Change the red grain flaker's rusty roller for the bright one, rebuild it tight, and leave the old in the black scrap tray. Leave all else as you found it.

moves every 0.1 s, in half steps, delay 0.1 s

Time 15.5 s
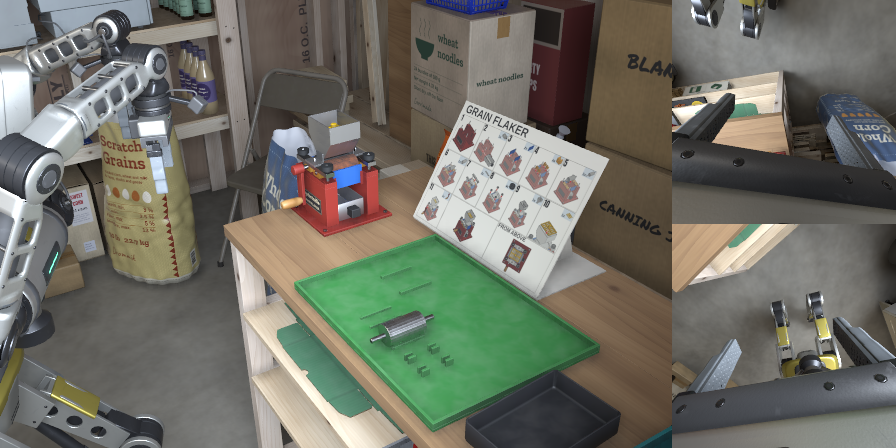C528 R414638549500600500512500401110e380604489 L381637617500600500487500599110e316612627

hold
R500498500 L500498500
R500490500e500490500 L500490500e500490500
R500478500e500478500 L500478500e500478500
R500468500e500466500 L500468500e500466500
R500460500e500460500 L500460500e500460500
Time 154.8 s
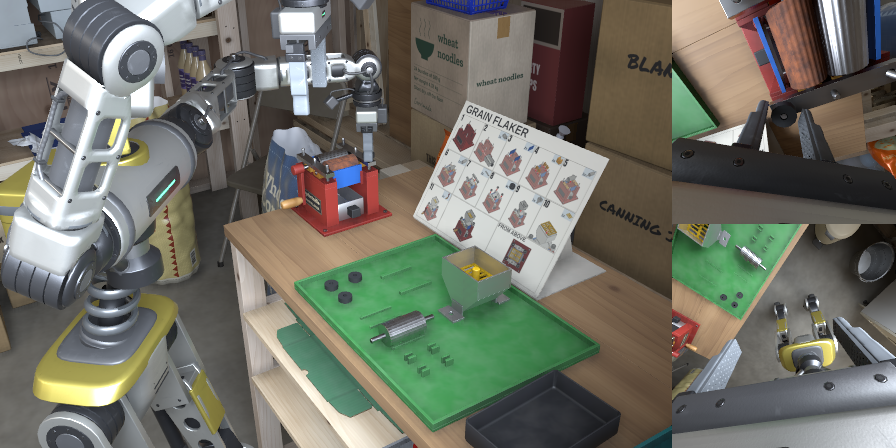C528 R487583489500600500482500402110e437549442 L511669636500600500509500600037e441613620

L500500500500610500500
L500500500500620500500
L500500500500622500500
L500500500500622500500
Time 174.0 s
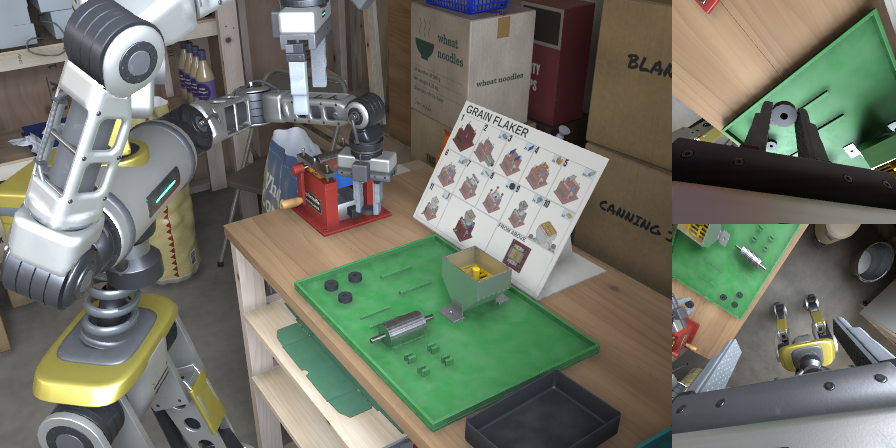C528 R487583489500600500482500402110e437549442 L508676574500600500589500454028e450630616

L496560391500594500500
L497568409500590500500
L497574434500584498500
L498572466498570498500
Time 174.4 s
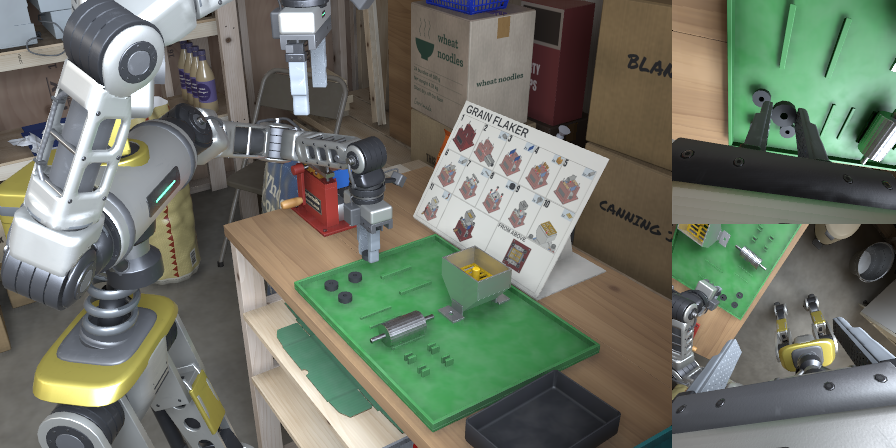C528 R487583489500600500482500402110e437549442 L507689551499600501539501408028e461646605

L498564488498552500500
L500546500500534500500
L500528500500520500500
hold
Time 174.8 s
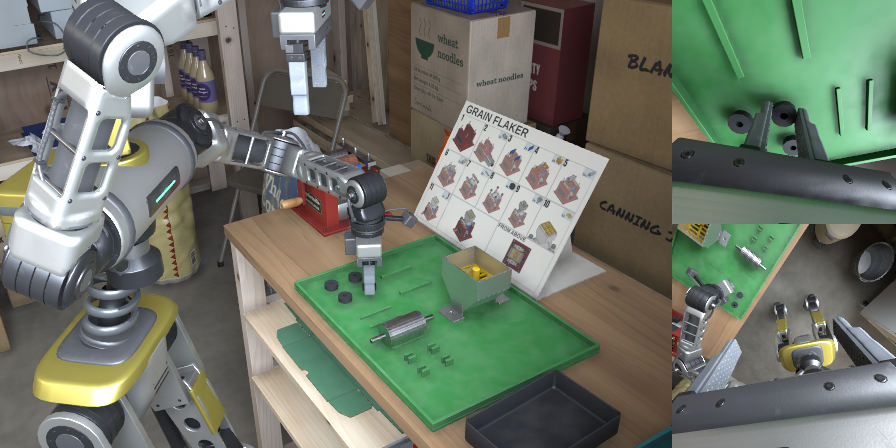C528 R487583489500600500482500402110e437549442 L507703547500600500499500400028e461651602

L498504500500502500500
hold
hold
L498504500500500500514
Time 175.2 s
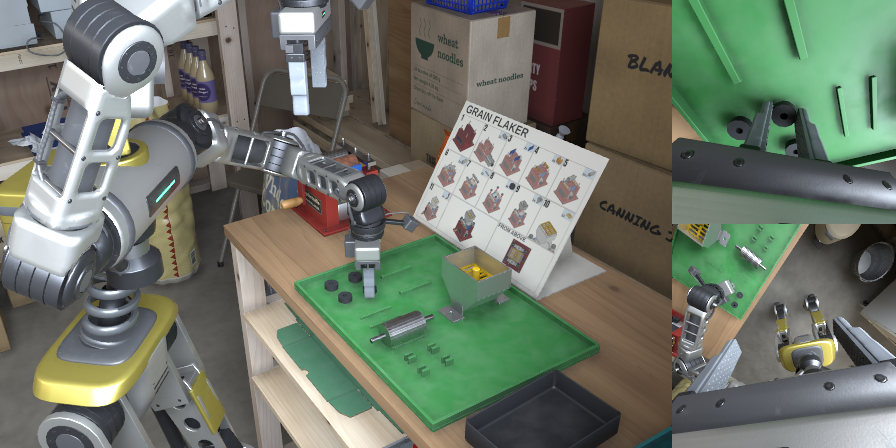C528 R487583489500600500482500402110e437549442 L507704547500600500494500400028e461651602

hold
hold
hold
hold
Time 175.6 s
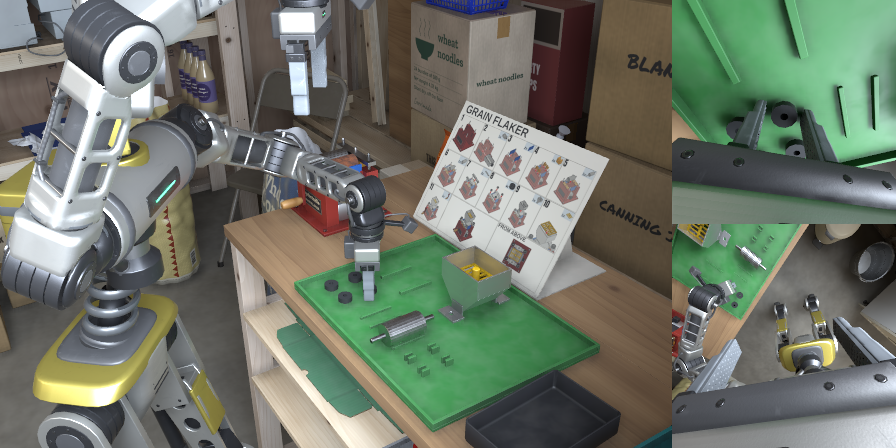C528 R487583489500600500482500402110e437549442 L507704547500600500494500400042e461651602

L502488502500498500500
L500472502500496500500
L501448504500492500500
L500430512500490500500
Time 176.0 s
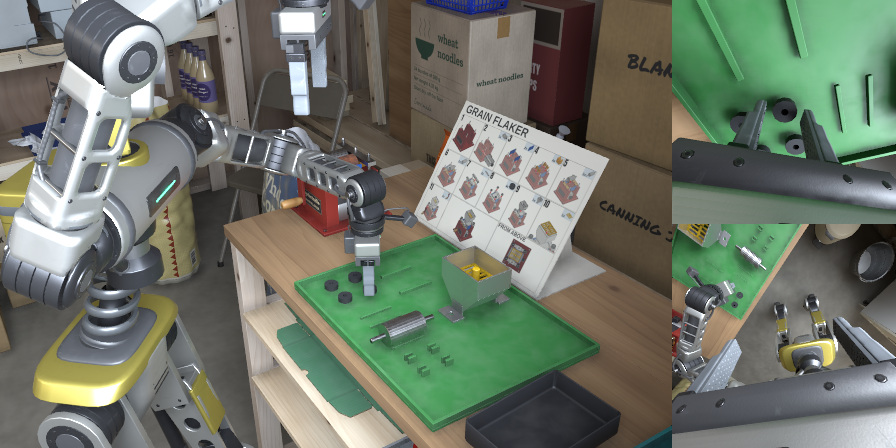C528 R487583489500600500482500402110e437549442 L507700547500600500496500400042e461650603

L498422539500486502500
L497424569500484502500
L497430594500484500500
L495438604500484500500
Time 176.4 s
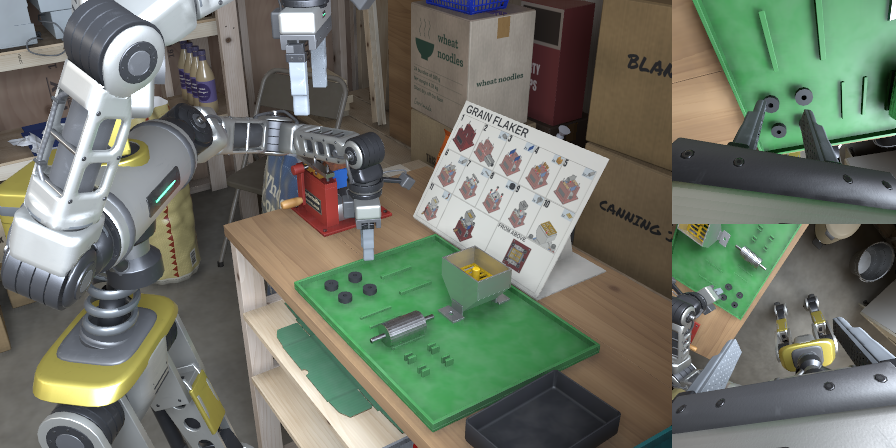C528 R487583489500600500482500402110e437549442 L507684557500600500507500400042e459641608

L496442608500484500500
L496444608500484500500
L496444608500484502500
L496442608500484502500
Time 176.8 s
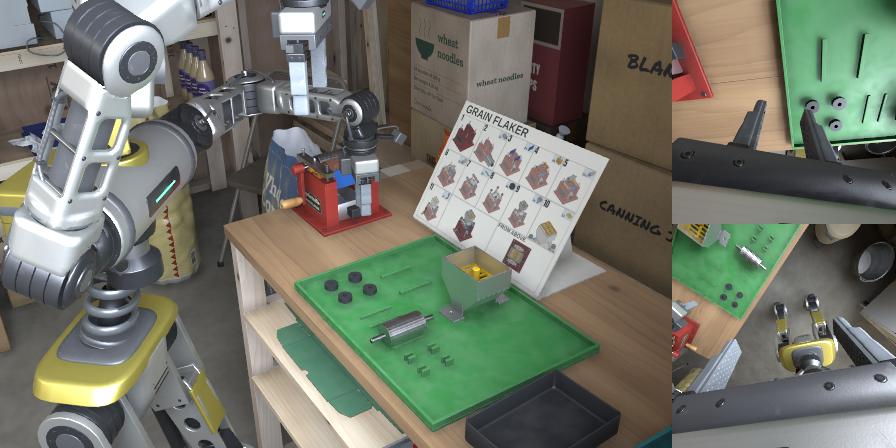C528 R487583489500600500482500402110e437549442 L506671580500600500519500402042e446622618

L496444610500484500500
L496450612502484500500
L497460616502484500500e467458497
L495470618500484500500e475476498
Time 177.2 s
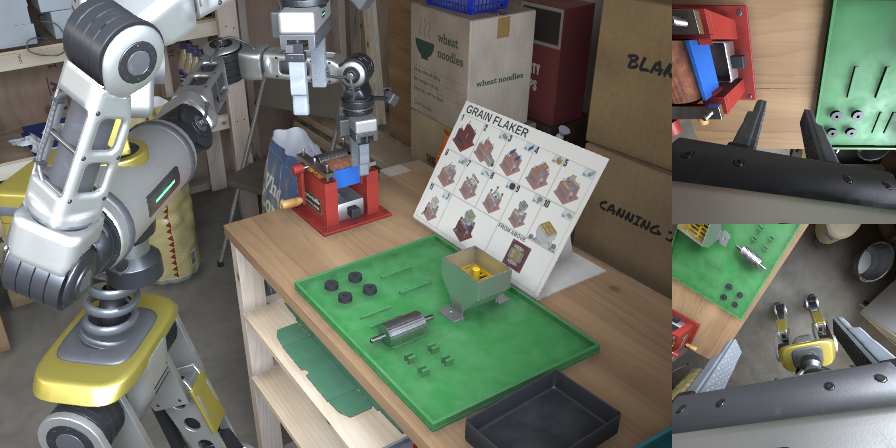C528 R487583489500600500482500402110e437549442 L505660604500600500530500405042e436604620

L494480621500482500500e488490500
L496488622502482500500
L495496618502484500500
L496504612500486502500
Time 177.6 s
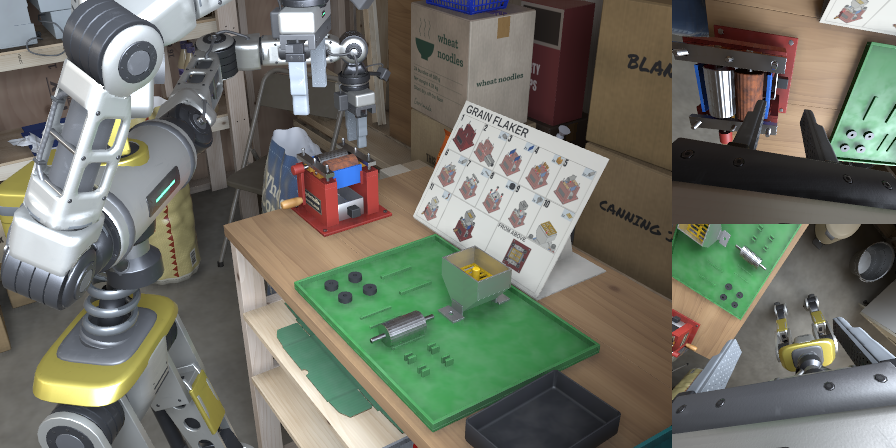C528 R487583489500600500482500402110e437549442 L504656630501600500542500409042e432601620

L497518594500488502500
L497536569502490502500
L498552539
L500560514
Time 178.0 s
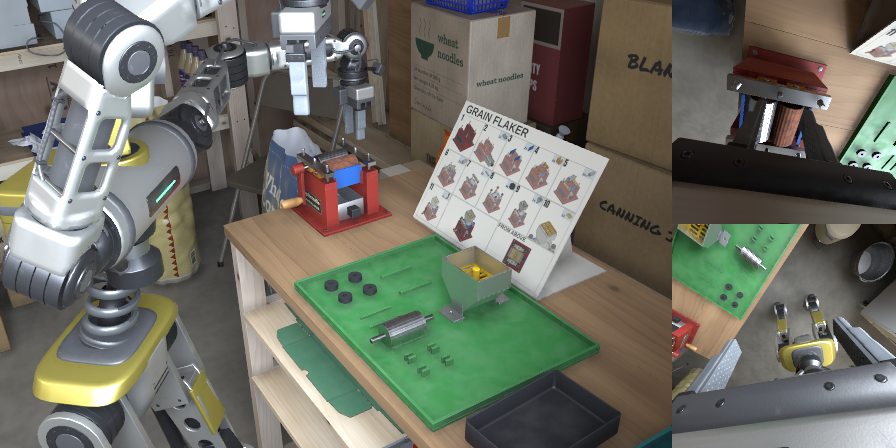C528 R487583489500600500482500402110e436549442 L504661648500600500550500413042e437606620

L500548502
L500530500
L500514500
L500506498
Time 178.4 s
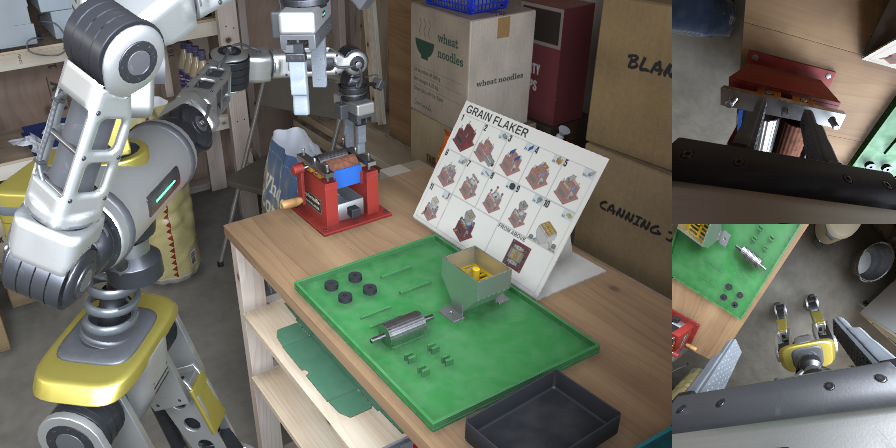C528 R487583489500600500482500402110e437549442 L504669649500600500550500413042e438608620

hold
hold
L500500500500500500460
L500500500500500500460
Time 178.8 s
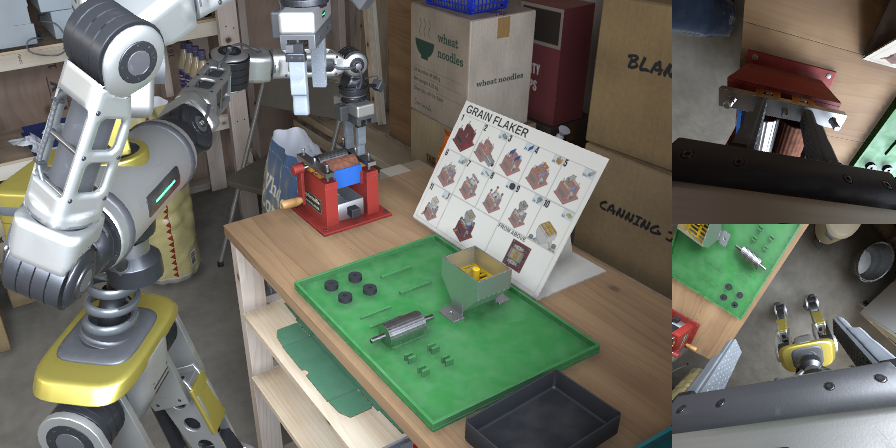C528 R487583489500600500482500402110e437549442 L504670649500600500549501413042e438608620

L500500500500500500467
hold
L500498500
L500486500
L500470500
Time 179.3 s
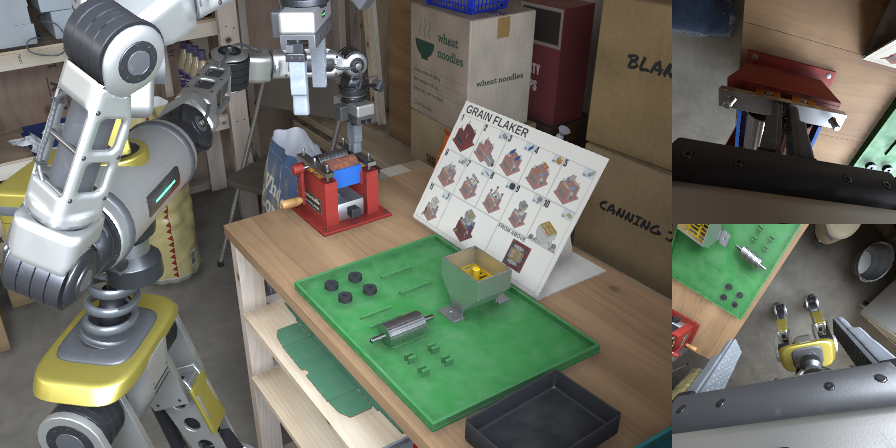C528 R487583489500600500482500402110e437549442 L504670649500600500549501413007e438608620

L500444498500500498500
L503428491
L511434466
L520456436
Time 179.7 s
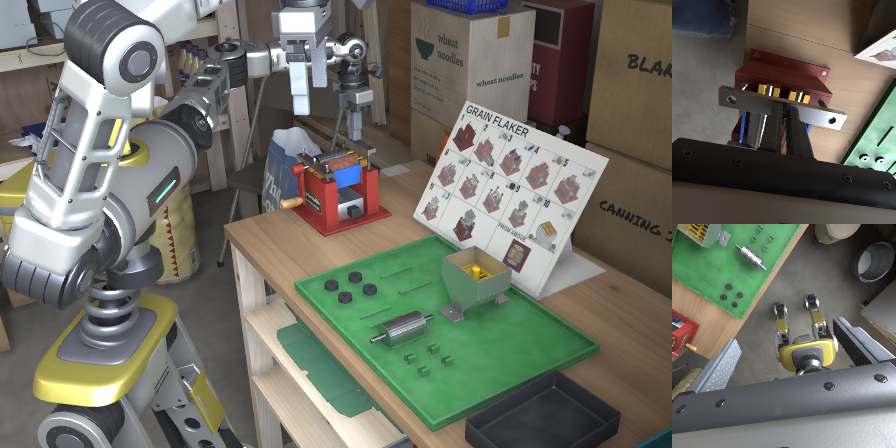C528 R487583489500600500482500402110e437549442 L504660648500600500549500413007e437606620

L529478408
L534494387
L536510376
L536522376
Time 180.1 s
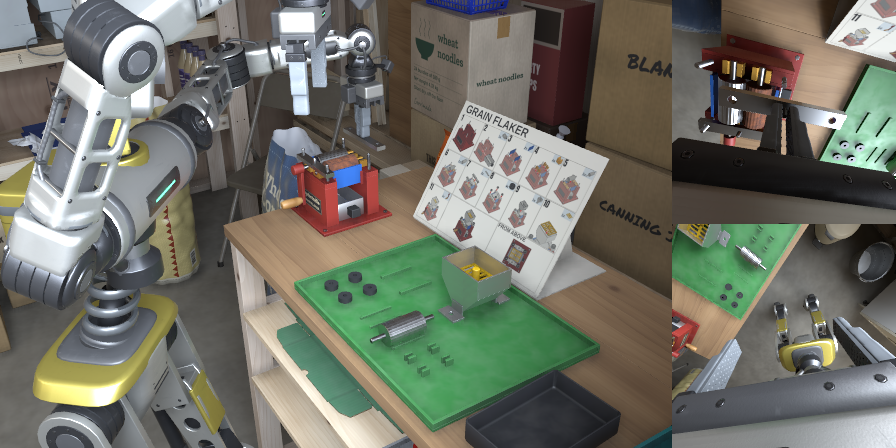C528 R487583489500600500482500402110e437549442 L509654630500600501549500413007e438607620

L537534378
L537542380e558590480
L538550384
L536556387
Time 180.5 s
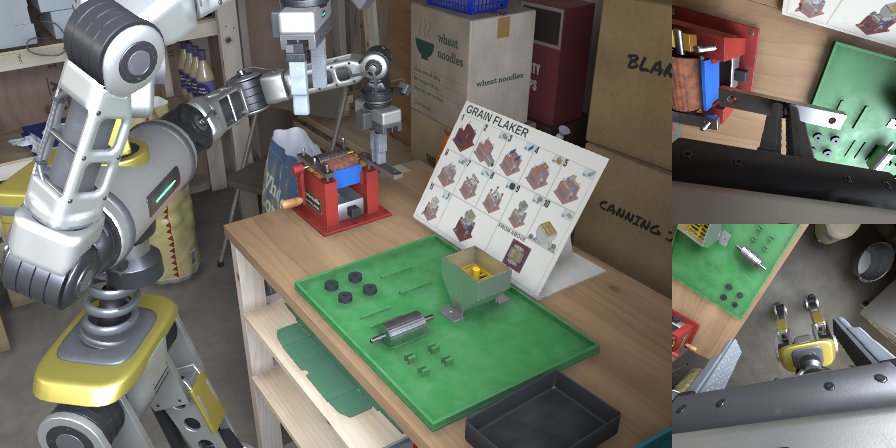C528 R487583489500600500482500402110e437549442 L517661604500600500550500413007e448623618

L534562389e555556463
L532562389e556550456
L533562391
L531566395
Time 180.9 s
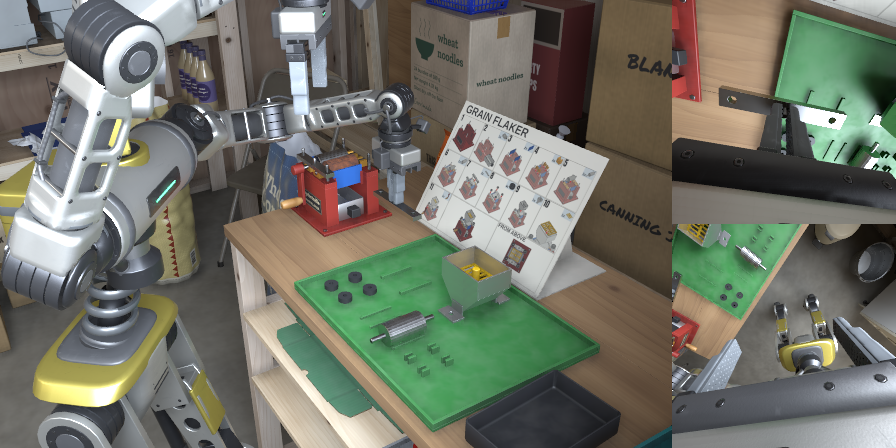C528 R487583489500600500482500402110e437549442 L524674580500600501550500413007e461637609

L526572415
L518578436
L509574466
L502564489
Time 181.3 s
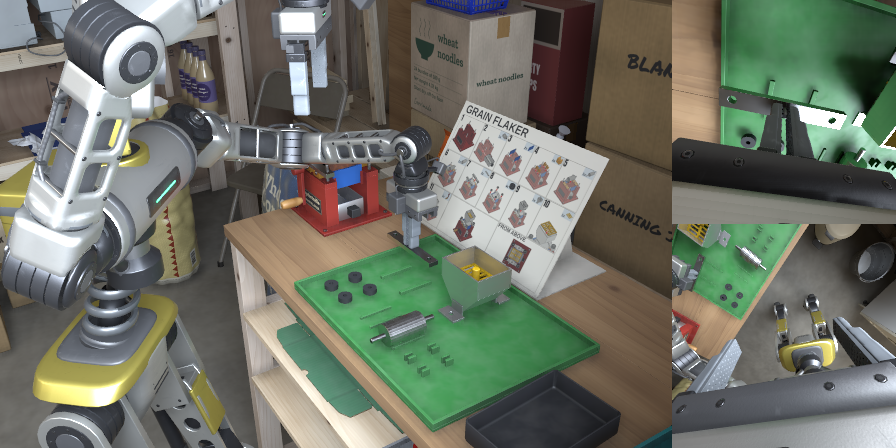C528 R487583489500600500482500402110e437549442 L530689561500600500549500413007e469647598

L500544500
L500526500
L500510500
hold
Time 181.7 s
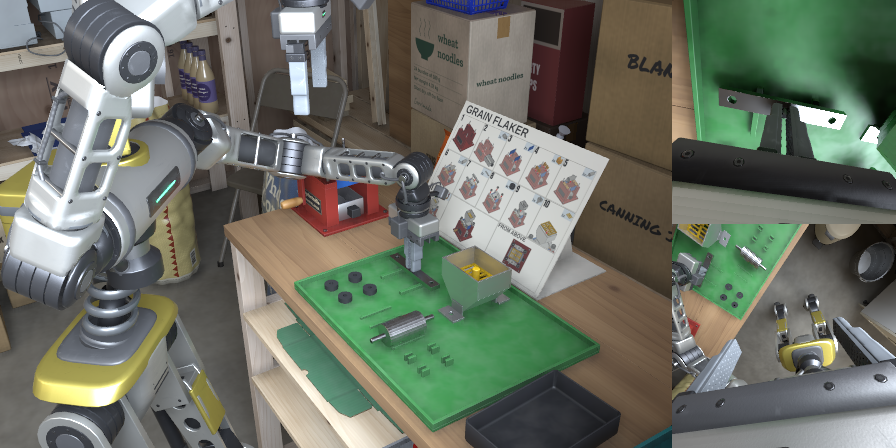C528 R487583489500600500482500402110e437549442 L530700560500600500549500413007e468651597

hold
L498504500500500500523
hold
hold
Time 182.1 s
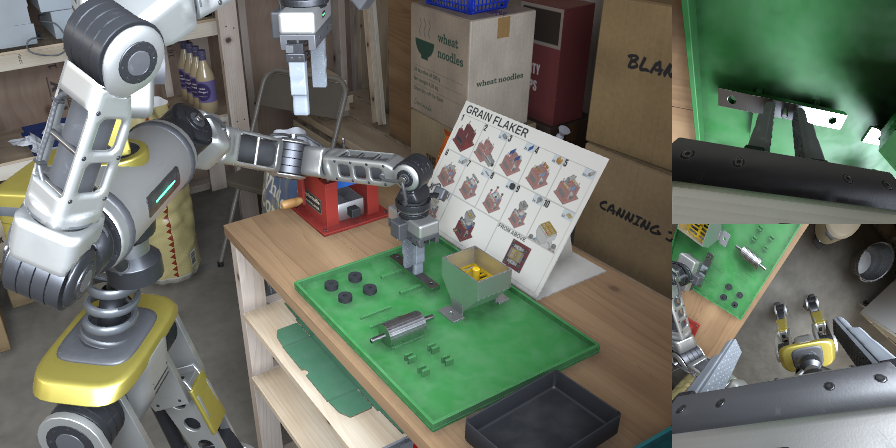C528 R487583489500600500482500402110e437549442 L530700560500600500549500413030e468651597

hold
L500496500
L500486500
L500472502
L499450504
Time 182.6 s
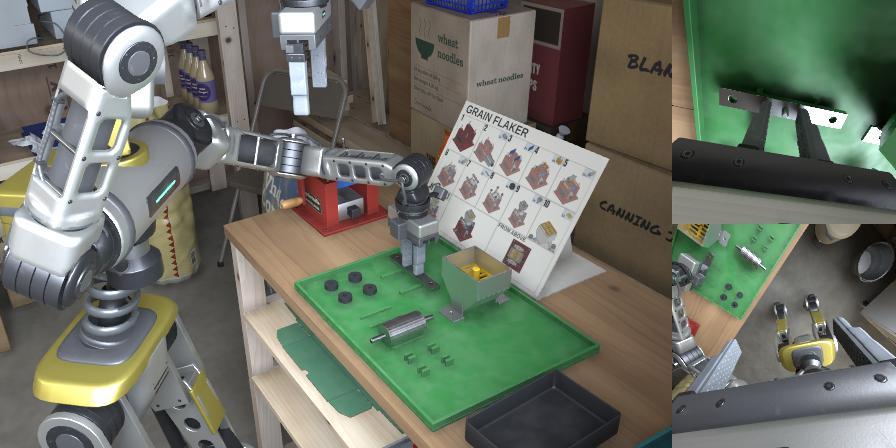C528 R487583489500600500482500402110e437549442 L530699560501600500549500413030e468651597

L494430511
L477420532
L461422557e466448552
L448432578e444430568
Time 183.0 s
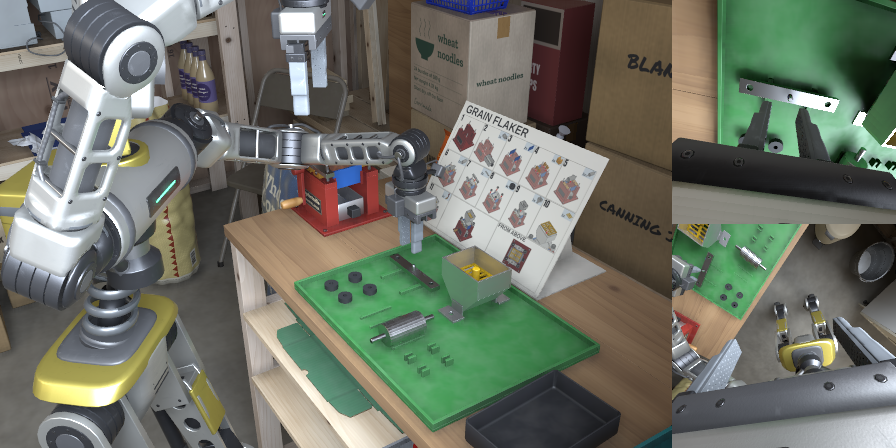C528 R487583489500600500482500402110e437549442 L528686563501600500549500413030e468645601

L441440587
L436442592
L436442592
L438444591
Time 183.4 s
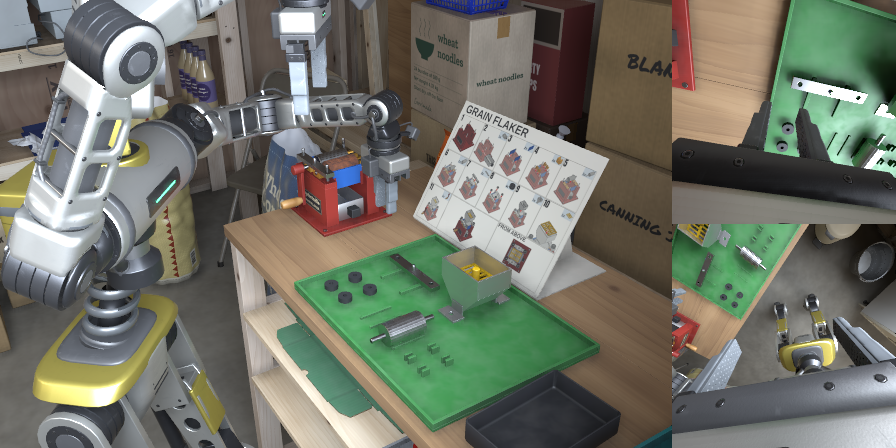C528 R487583489500600500482500402110e437549442 L516672581501600500549500413030e453629615

L438446589
L436452592
L433460596
L432470601
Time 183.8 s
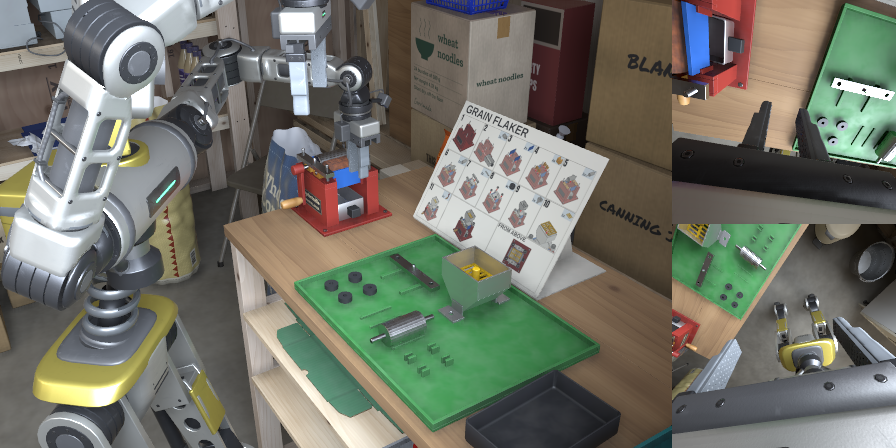C528 R487583489500600500482500402110e437549442 L503661600501600500549500413030e433601620

L432480603
L434492600
L435502596500500502500
L446516578
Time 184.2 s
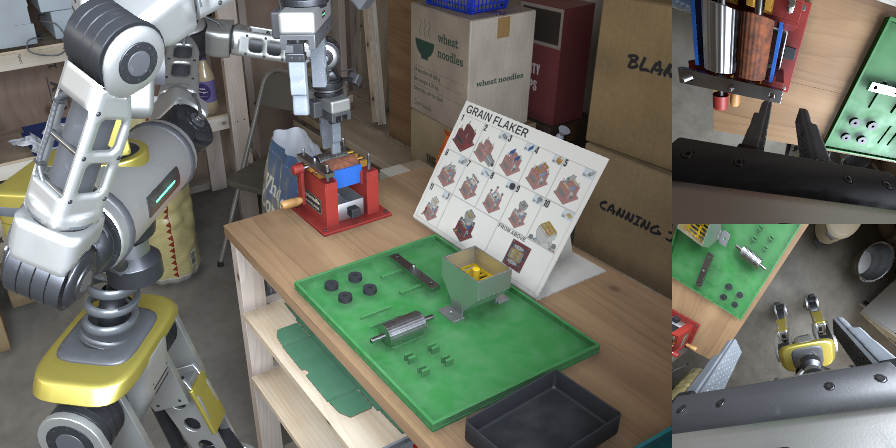C528 R487583489500600500482500402110e437549442 L488656622501600500550499413030e417588616

L461532557
L479548532
L492556513
L498548502e508518509
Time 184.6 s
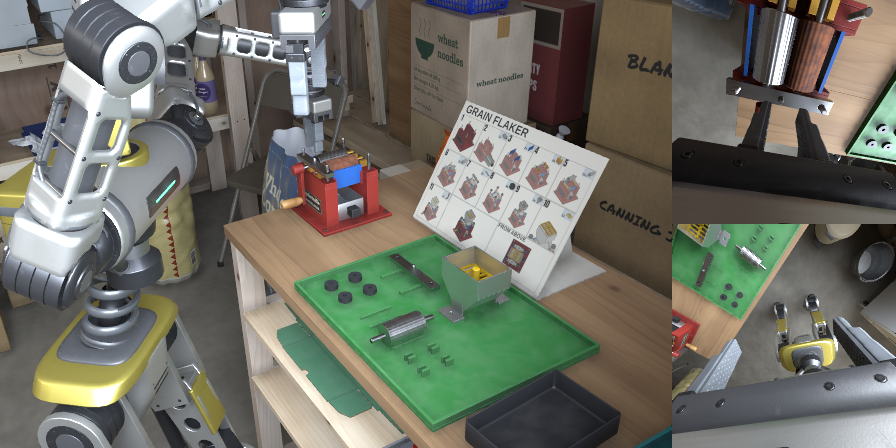C528 R487583489500600500482500402110e437549442 L480663635500600500550500413030e413588615

L500532500
L500514500
hold
hold
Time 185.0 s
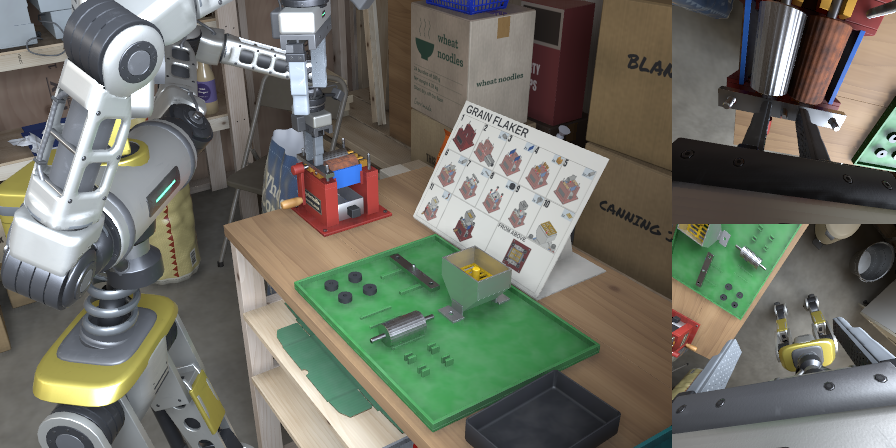C528 R487583489500600500482500402110e437549442 L479670635500600500550500413030e414591617

hold
L500500500500500500470
hold
hold
hold
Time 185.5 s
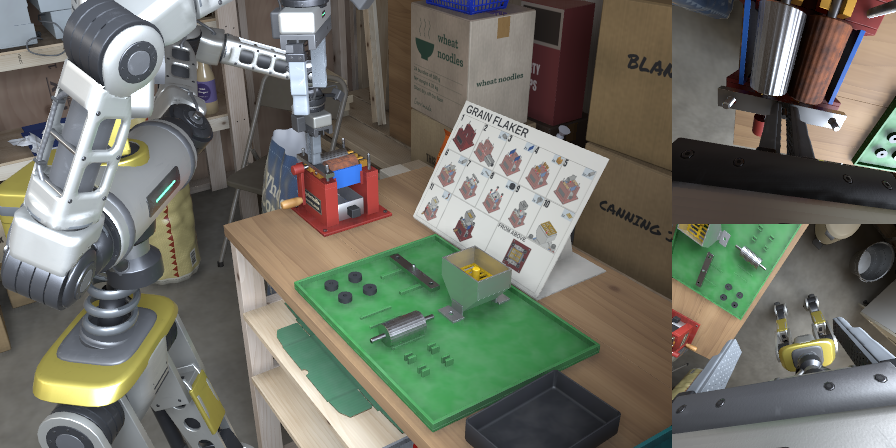C528 R487583489500600500482500402110e437549442 L479670635500600500550500413007e414591617

L500492500
L500478500
L502456500
L502434498
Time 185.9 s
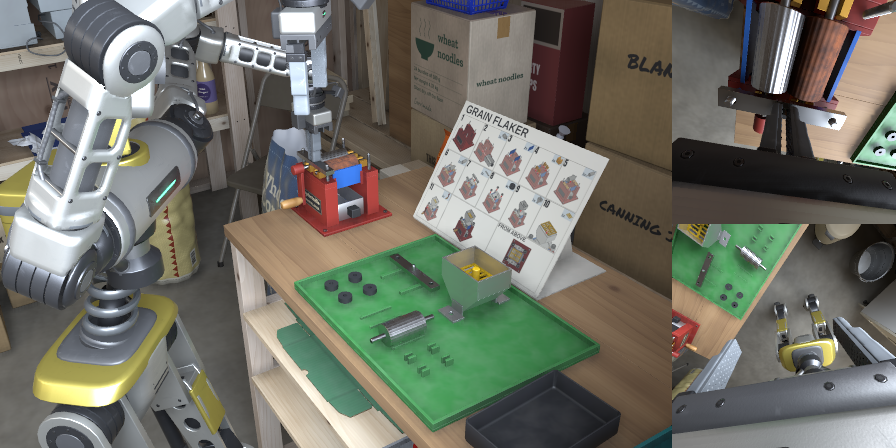C528 R487583489500600500482500402110e437549442 L479667635500600500549500413007e413590616

L508430485
L519444458
L537466429
L551486404
